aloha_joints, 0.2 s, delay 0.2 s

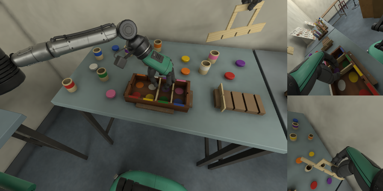R joints 108 38 -75 70 86 -74 6, 668 -172 264, -1 1 -100, 89 45 -1, 1, tips 15 38 124, 24 52 126, 6 54 125, -10 42 56, -22 41 51. L joints 84 47 -79 102 104 -60 -46, 475 52 57, 3 -4 -100, 6 100 -4, 18, tips 15 -30 124, 24 -63 125, 7 -63 126, -10 -40 63, -22 -39 59. Torso joints 195. Base. Camera 158 21 431, 56 18 -81, 24 -97 -5
[1.458, 0.814, -1.375, 1.788, 1.819, -1.056, -0.806, 0.18, 0.015, -0.030, 0.124, 0.024, -0.063, 0.125, 0.007, -0.063, 0.126, -0.010, -0.040, 0.063, -0.022, -0.039, 0.059, 1.881, 0.657, -1.303, 1.223, 1.493, -1.287, 0.105, 0.01, 0.015, 0.038, 0.124, 0.024, 0.052, 0.126, 0.006, 0.054, 0.125, -0.010, 0.042, 0.056, -0.022, 0.041, 0.051, 0.195, 0.000, 0.000, 0.000]

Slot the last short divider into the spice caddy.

[1.527, 0.587, -1.413, 1.736, 1.656, -1.005, -0.572, 0.18, 0.015, -0.031, 0.124, 0.024, -0.062, 0.125, 0.007, -0.063, 0.126, -0.010, -0.040, 0.066, -0.021, -0.040, 0.059, 1.880, 0.658, -1.304, 1.225, 1.493, -1.287, 0.106, 0.00, 0.018, 0.049, 0.121, 0.022, 0.045, 0.123, 0.006, 0.049, 0.123, -0.010, 0.043, 0.056, -0.021, 0.041, 0.051, 0.195, 0.000, 0.000, 0.000]
